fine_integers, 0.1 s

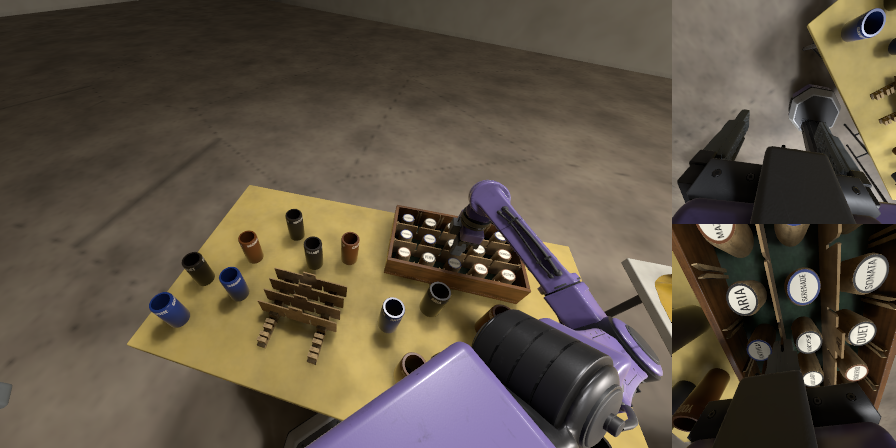R 331 -560 86, 0 0 -100, 71 -70 0, 2. L 379 376 302, 0 0 -100, 0 -100 0, 94. Base. Head -29 49. Camera 119 -38 701, 58 -32 -75, -48 -87 0
33109,-56032,8552,-28936,-12145,-42,218,37888,37650,30211,31409,-2,-64,9400,0,0,0,-5061,8501

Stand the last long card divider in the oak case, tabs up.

33097,-56041,8445,-28935,-12166,-47,0,37880,37673,30217,31409,-1,-62,9400,27,2,4,-5047,8503
